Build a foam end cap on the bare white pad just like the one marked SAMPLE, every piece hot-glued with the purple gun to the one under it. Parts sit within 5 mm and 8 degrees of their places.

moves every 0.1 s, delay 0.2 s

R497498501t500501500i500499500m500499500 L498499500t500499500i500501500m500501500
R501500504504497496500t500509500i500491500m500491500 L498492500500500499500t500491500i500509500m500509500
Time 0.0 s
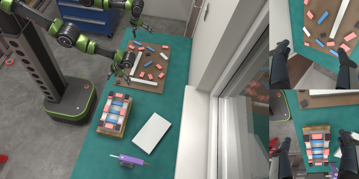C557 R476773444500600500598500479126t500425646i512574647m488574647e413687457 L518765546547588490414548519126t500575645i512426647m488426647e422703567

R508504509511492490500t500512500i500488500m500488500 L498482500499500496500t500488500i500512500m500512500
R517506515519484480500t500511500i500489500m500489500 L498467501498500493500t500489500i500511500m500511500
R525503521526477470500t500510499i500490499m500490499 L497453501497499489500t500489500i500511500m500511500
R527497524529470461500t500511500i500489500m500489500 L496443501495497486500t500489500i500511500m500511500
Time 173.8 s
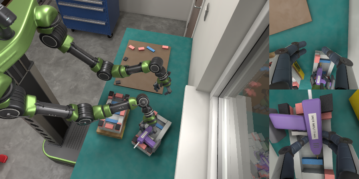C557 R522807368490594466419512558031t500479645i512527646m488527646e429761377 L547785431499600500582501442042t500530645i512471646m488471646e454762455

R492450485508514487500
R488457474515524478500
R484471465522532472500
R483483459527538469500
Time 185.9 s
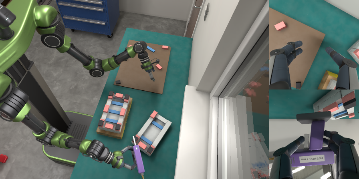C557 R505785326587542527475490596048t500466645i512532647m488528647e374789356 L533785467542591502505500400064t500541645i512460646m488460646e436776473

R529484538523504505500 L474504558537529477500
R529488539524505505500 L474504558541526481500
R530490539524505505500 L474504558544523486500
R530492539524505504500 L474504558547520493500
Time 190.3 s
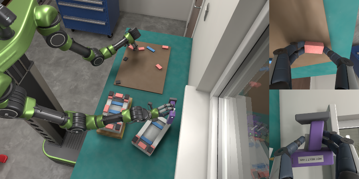C557 R558779394596500529500400500043t500468645i512529646m488525646e419771367 L495818564513598516422500563046t500531645i512468646m488468646e431774496

Lt500496499i500505499m500505499
Lt500498500i500503500m500503500
Rt500508499i500495499m500494499 L499498499t500499501m500502500
Rt500506499i500496499m500496499 L499492499t500499500
R499498499t500505499i500497499m500497499 L501483497t500497500i500503500m500502500
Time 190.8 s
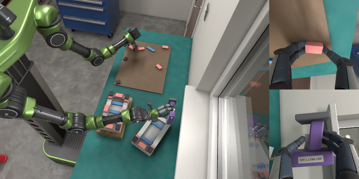C557 R558779393596500529500400500043t500468645i512529646m488525646e419771367 L495818564513598516422500563043t500529645i512470646m488470646e431774496

R499495499t500505499i500498500 L511471486500505499500
R499491499t500505499i500498500m500498499 L523464472500511500500
R498485499t500505500i500499500 L536468457500518500500t500498500i500502500
R498480500t500504500m500498500 L544478446500522500500t500499500i500501500
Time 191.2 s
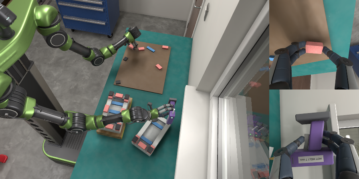C557 R558779394596500529500400500045t500466645i512530646m488526646e419771367 L497813563513598516423500564042t500530645i512471647m488470647e431774496

R497473503 L549488441500525500500m500501500
R496469509 L550492440500525500500
R493472517 L550494440500525500500t500499500
R491478526 L550495440500525499500t500500499
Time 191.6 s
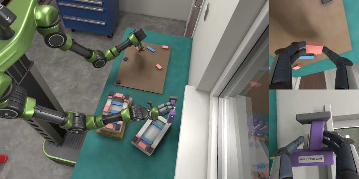C557 R558773394596500529500400500048t500464646i512531647m488527646e419771367 L511805545517598513441500581042t500530645i512471647m488471647e437773490

R489486532 L551496439500524499500t500501500
R488490534 L551496439500524499500
R487495535 L551497439499523500500t500499500
R488497534 L550497439499523499500
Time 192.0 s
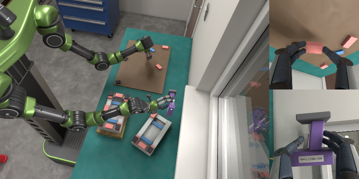C557 R555765402596500529500400500048t500464646i512531647m488527647e419770370 L530803524519598507468499595043t500530645i512471647m488471647e444770482

R488500533 L548497442500521499500t500498500
R489503529 L543498448500519499500
R492505520 L533498460500514499500
R495506511 L521498473499509499500t500499500
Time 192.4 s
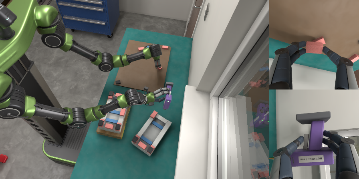C557 R552764414596500529500400500048t500464646i512531647m488527647e418771375 L548803503520598501495500600043t500530645i512471647m488471647e453763475

R497504504 L510498486500505499500
L503498494
L500498498500501499500
hold
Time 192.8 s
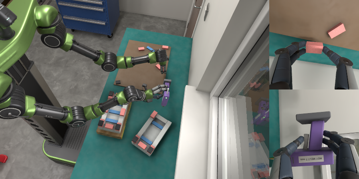C557 R550767420596500529500400500048t500464646i512531647m488527647e416771377 L558803492520598498509500600043t500530646i512471647m488471647e459758471

hold
B500500499
B499500492
B497499480
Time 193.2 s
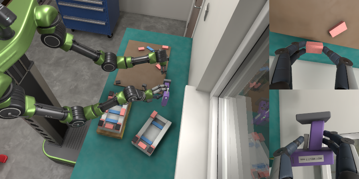C557 R550767420596500529500400500048t500464646i512531647m488527647e416771377 L558803491521598498510500600043t500530646i512471647m488471647e459758471

L498498499 B495499465
B493498451
B491498440
B490497433
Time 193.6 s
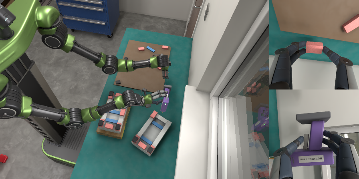C557 R548767406598500522500400500048t500464646i512531647m488527647e413771374 L562803476521598496517500599043t500530646i512471647m488471647e460758465

B489497428
Lm500499500 B489498426
B489498427
Lm500500499 B490498433
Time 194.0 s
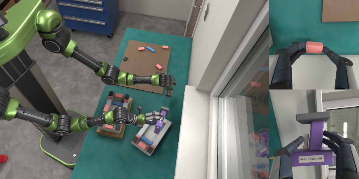C557 R539767372600500504500400500048t500464646i512531647m488527647e399771364 L565803439520598493534500594043t500530646i512471647m488471647e463758444

B491498442
Lm500501500 B493498452
B495498465
R499499500 B497499480
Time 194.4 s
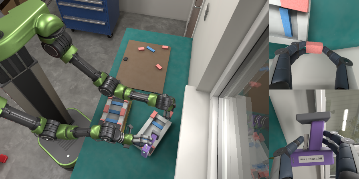C557 R520767335599500483500400500048t500464646i512531647m488527647e383771357 L560803394518598489553500585043t500530646i512471647m488470646e462758423

hold
hold
hold
hold
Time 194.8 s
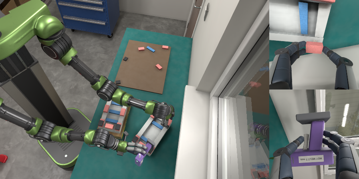C557 R514767326597500478500400500048t500464646i512531647m488527647e377771355 L557803384517598488558500582043t500530646i512471647m488470647e460758415

hold
L498506500
L499515501
L500518502
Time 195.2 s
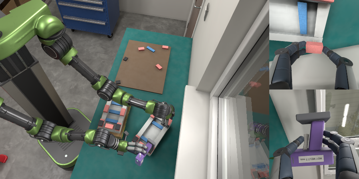C557 R514767326597500478500400500048t500464646i512531647m488527647e377771355 L557803384517598488558500582043t500530646i512471647m488470647e460758416

L500513501
L499508501
L498504500
hold
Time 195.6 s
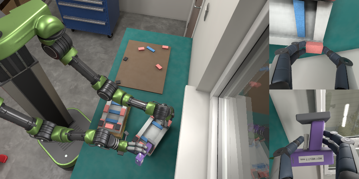C557 R514767326597500478500400500048t500464646i512531647m488527647e377771355 L558808385517598488558500582043t500530646i512471647m488470647e460758416

hold
hold
R501499505500499500500 Lt500499500i500500499
R503498511 Lt500499500i500501500
R507498519500497500500 Lt500502500i500498500m500498500
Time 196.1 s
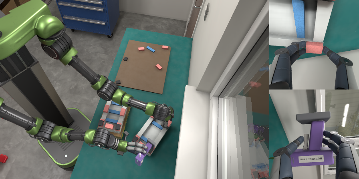C557 R514767326597500478500400500048t500464646i512531647m488527647e377771355 L558809385517598488558500582043t500530646i512471647m488470647e460758416

R509499524500497500500 L499498500t500503500i500497500m500497500
R510499527500496500500 L499491500t500505500i500495500m500495500
R511499527500496500500 L498483503t500508500i500491500m500492500
R511499527500496500500 L497474516501501500500i500493500
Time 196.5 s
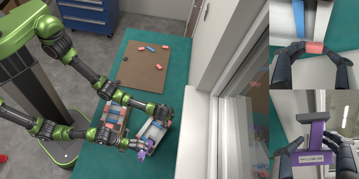C557 R517767332598500480500400500048t500464646i512531647m488527647e379770357 L557809385517598488558500582046t500532646i512470646m488469647e460758416

R510499527500496500500 L495470533502502500500m500496500
R510499528500496500500 L492475554503502501500
R511499528500496500500 L490484570503502501500
R511499528500496500500 L489492579504501501500
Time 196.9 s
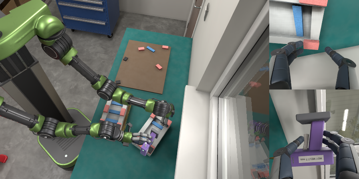C557 R521767341599500485500400499048t500464646i512531647m488527647e382768360 L557802389517598489558499581060t500539646i512462646m488462647e459760418

R511500528500496500500 L489496582504501501500
R510500527500496500500 L489497582504501502500
R510500527499496500500 L489497583504501502500
R510501527499496500500 L489497583504500502500
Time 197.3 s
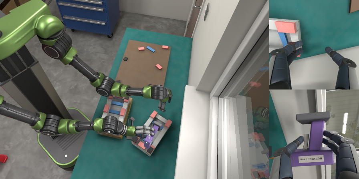C557 R526768352599500490500400499048t500464646i512531647m488527647e385766363 L554798416516598492560496580061t500540646i512461646m488462647e455768430

R511500527500496500500 L489498583503500502500
R511501527500496500500 L489499583503500502500
R510502527500496500500 L489499583503500502500
R510503527 L489499582503499503500
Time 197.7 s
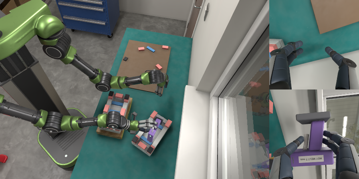C557 R530768361600500494500400500048t500464646i512531647m488527647e388763366 L551798445513599496561495579061t500540646i512461646m488462647e451772442

R510504527500497500500 L489499582503499503500
R510506526500497500500 L489499582
R509509526500496500500 L489500583502500502500
R508514521 L489500583502500503500
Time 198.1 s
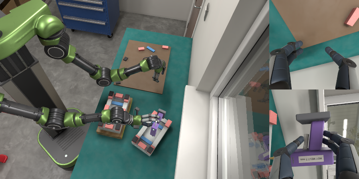C557 R534770371600500498500400500048t500464646i512531647m488527647e392759369 L547798474510600499560495580061t500540646i512461646m488462647e450773453

R505518516500498500500 L489501583
R503520510 L489501583501501502500
R500518505500499500500 L489502583500501502500
R498513501 L489503583500502503500
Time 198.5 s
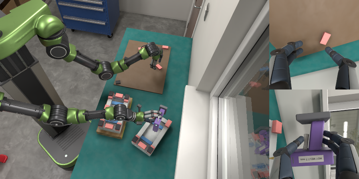C557 R538775379600500502500400500048t500464646i512531647m488527647e395755372 L544799504506600501561496579061t500540646i512461646m488462647e451771465

R498507499 L488505582500502503500
R498502499 L488508582501502502500
L489513579500502502500
L491523566500502501500
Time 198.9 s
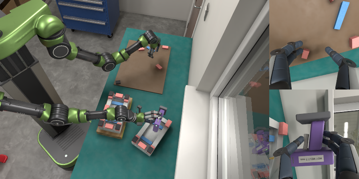C557 R538781380600500503500400500048t500464646i512531647m488527647e396754372 L540800533502600500563498578061t500540646i512461646m488462647e454764479

L492532549500502501500
L495530527
L497520511
L499509501
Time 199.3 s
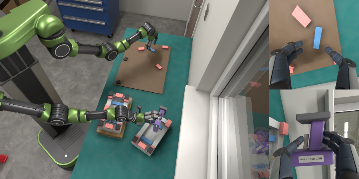C557 R538781380600500503500400500048t500464646i512531647m488527647e396754372 L538806556500600499564501577061t500540646i512461646m488462647e457753493

hold
hold
L498499499
hold
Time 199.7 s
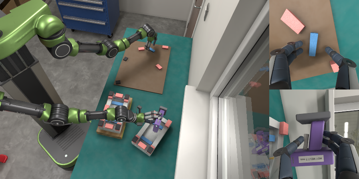C557 R538781380600500503500400500048t500464646i512531647m488527647e396754372 L537814561499600500565500576061t500540646i512461646m488462647e457751494

R498499500t500507499 L498500499t500496500i500504500m500504500
R497503499t500511498i500495500m500495499 L498505498t500488500i500512500m500512500
R496508499t500513497i500493499m500493498 L497511496500501499500t500488500i500512500m500512500
R496510499 L497512497t500488500i500512500m500512500
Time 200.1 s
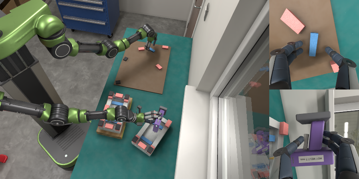C557 R538781380600500503500400500048t500464646i512531647m488527647e396754372 L537814561500600500565500576060t500539646i512462646m488462647e457751494

R496508500t500511498i500492499m500492498 L498509498t500487500i500512500m500512500
R492503504 L498505499t500498500i500501500m500501500
R487501508 Lt500495498i500504499m500504499
R483499511 Lt500496500i500505500m500505500
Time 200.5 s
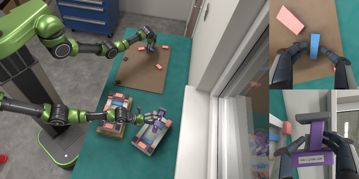C557 R538784380600500503500400500043t500468645i512530647m488526646e396754372 L537818560500600500566500576031t500524646i512476647m488477647e457752494

R483498511 Li500504500m500505500
R488498508 Li500504501
Lt500498499i500501499
Lt500495497i500504498m500504498
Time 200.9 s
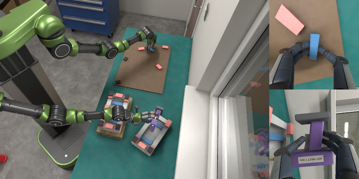C557 R533785383600500503500400500042t500468645i512529647m488525646e391759373 L537818560500600500566500576021t500519645i512481646m488481647e457752494

Lt500493497i500505498m500505498
R498498500500500499500 Lt500494498
R498498500 Lt500493498i500506499m500506499
Lm500506498
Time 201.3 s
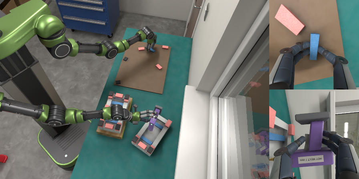C557 R532785384600500503500400500042t500468645i512529647m488525646e390761373 L537819560500600500566500576018t500517644i512482646m488482646e457752494

Rt500509499i500495499m500495499 L498498500
Rt500507499i500496499m500496499 L499492500t500496499i500504499m500505499
Rt500506499i500497499m500497499 L499483498t500498499i500503499m500504499
R498495499t500505499i500497499m500497500 L498469485500499500500t500498500m500502500
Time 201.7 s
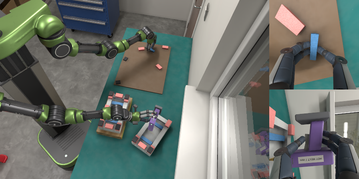C557 R532785384600500503500400500043t500468645i512529647m488525646e390761373 L537819560500600500565500576015t500515644i512483646m488484646e457752494

R498491499i500497500m500497500 L497461467500498500500t500499500i500502500
R498485499t500505500i500497500m500497500 L497465446500496500500
R498480499i500498500 L497476431500496500500i500501500
R494476495t500505499m500497499 L496486422500496500500
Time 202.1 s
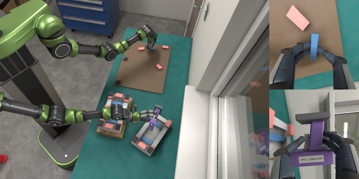C557 R532784384600499503499400500046t500466645i512530647m488526647e390761373 L537810556500600500565500576015t500516644i512484646m488484646e455756490

R488474490m500498499 L496491419499496501500t500499500
R481478483 L496493418499497501500m500501500
R477483478 L496494418499497501500
R475489474500499500500 L496495418t500499500i500501500
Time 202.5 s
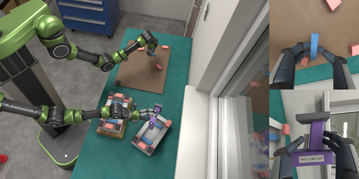C557 R531777382600500502500400500047t500465645i512531647m488527647e388762373 L536804530501600501561499579015t500516645i512483646m488484646e450768476

R474492473 L496496418
R474494473 L497497419m500501500
R473495473 L497497419t500499500i500500499
R473496473 L497497419t500500501
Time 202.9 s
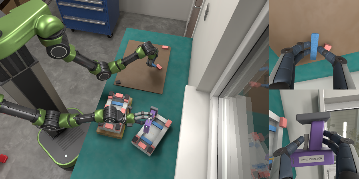C557 R523772374600500503500400500047t500465645i512531647m488527646e381769369 L535802501501600500559499581016t500517645i512483646m488484646e446774463

R473496473 L496497419
R473497473500499499500 L496498419i500500501m500500499
R473497473 L496498419500501500500t500499499i500500501
R473498472t500505500 L496499419
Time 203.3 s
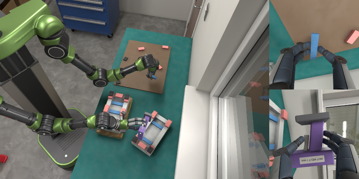C557 R514771364600500503500400500047t500465645i512531647m488527646e374774365 L534801473500600500559499581017t500517646i512483646m488484647e443777451

R473498473 L496499420499502500500m500500501
R473499473 L496499420
R473498473 L496499420m500501500
R473499473 L496499419500501500500
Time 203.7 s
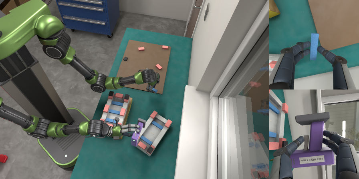C557 R504771355600500504500400500048t500465646i512531647m488527646e366779361 L533801444501600501560499580018t500517645i512482647m488483646e443777441

R473500473500501500500 L497499419500501500500
R473500473 L496500419
R473501473 L497501420
R474501473499501500500 L496502420
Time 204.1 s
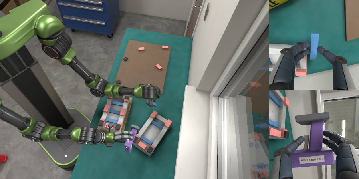C557 R495771345600500504500400500048t500464646i512531647m488527646e359782359 L533802415500600501561499579018t500517645i512482647m488483647e445774430

R474503473 L496504422
R476505475 L496509430499499500500
R478508479500501499500 L496514442
R485509486 L497515464
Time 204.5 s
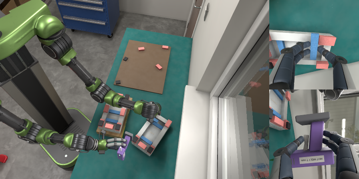C557 R486772335600500503500400500048t500464646i512531647m488527646e353784357 L532803387500600501561499579018t500517645i512482647m488483647e449767416

R491509493 L498513483
hold
hold
hold
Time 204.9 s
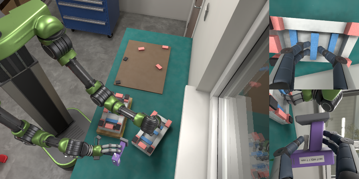C557 R481775329600499502499400500048t500464646i512531647m488527646e348785357 L531808371500600501560500580018t500517645i512482647m488483647e451762408

hold
R499499500
hold
R500499501
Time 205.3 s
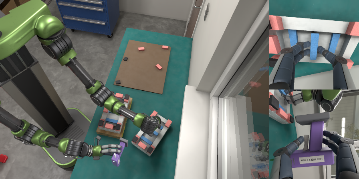C557 R481776329600500502500400500048t500464646i512531647m488527646e347785357 L531809371500600500560500580018t500517645i512482647m488483647e451762408

hold
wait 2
L498501500
L498504500
L498511500
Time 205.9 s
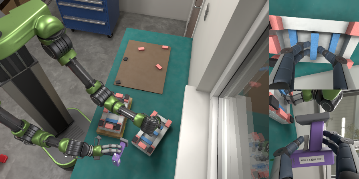C557 R481776330600500502500400500048t500464646i512531647m488527646e348785357 L531809371500600500560500580018t500517645i512482647m488483647e451762408

L498516500
L498517500
R499499500 L499513500
L499507500500500499500
